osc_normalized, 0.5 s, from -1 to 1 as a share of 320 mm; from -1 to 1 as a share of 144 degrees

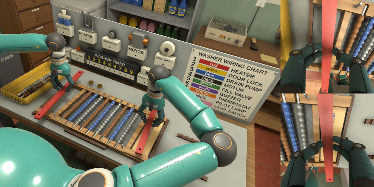R 490 -223 91, 0 -1 -100, 13 -99 1, 20, tips 0 -18 145, 12 19 146, -12 19 146. L 478 209 91, 1 0 -100, 14 -99 1, 20, tips 0 19 144, 12 -19 146, -12 -19 146. Base. Camera -75 -358 710, 73 25 -64, 41 -91 11

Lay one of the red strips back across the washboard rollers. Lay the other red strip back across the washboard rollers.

[0.143, 0.286, 0.028, 0.000, 0.002, 0.261, 0.92, 0.000, 0.000, 0.000, 0.000, 0.000, 0.000, 0.000, 0.000, 0.000, -0.182, -0.287, 0.028, -0.004, 0.002, 0.260, 0.91, 0.000, 0.000, 0.000, 0.000, 0.000, 0.000, 0.000, 0.000, 0.000, 0.000, 0.000, 0.000]
